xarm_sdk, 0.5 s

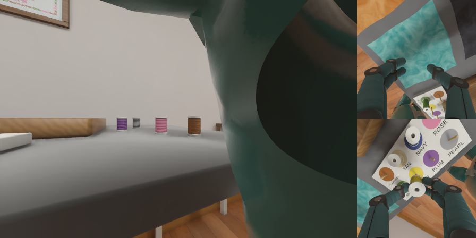R 379 186 113, -1 -1 -100, -87 -49 1, 23, tips 0 -22 145, 12 19 146, -12 19 146. L 549 456 121, 1 -1 -100, 63 -78 1, 43, tips 0 31 145, 12 -30 146, -12 -30 147. Base. Head -43 0. Camera 149 -61 38, 74 -68 0, -68 -74 0
right.set_servo_cartesian([378.5, 185.8, 113.3, 179.4, -0.2, -60.5])
right.set_gripper_position(158)
right.move_thumb(0.0, -21.5, 144.8)
right.move_index(11.5, 19.1, 146.5)
right.move_middle(-11.5, 18.9, 146.1)
left.set_servo_cartesian([548.7, 456.4, 121.3, 179.5, -0.1, 39.2])
left.set_gripper_position(292)
left.move_thumb(0.0, 30.6, 145.3)
left.move_index(11.5, -29.9, 146.5)
left.move_middle(-11.5, -29.8, 146.7)
base.move(0.0, 0.0, 0.0)
head.move(-42.6, 0.0)

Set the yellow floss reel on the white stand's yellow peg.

right.set_servo_cartesian([378.1, 188.3, 107.6, 179.6, -0.1, -60.5])
right.set_gripper_position(59)
right.move_thumb(0.0, -11.4, 141.5)
right.move_index(11.5, 11.1, 144.2)
right.move_middle(-11.5, 12.0, 143.9)
left.set_servo_cartesian([548.8, 456.2, 121.3, 179.5, -0.1, 39.2])
left.set_gripper_position(295)
left.move_thumb(0.0, 30.5, 145.3)
left.move_index(11.5, -30.0, 146.4)
left.move_middle(-11.5, -29.9, 146.6)
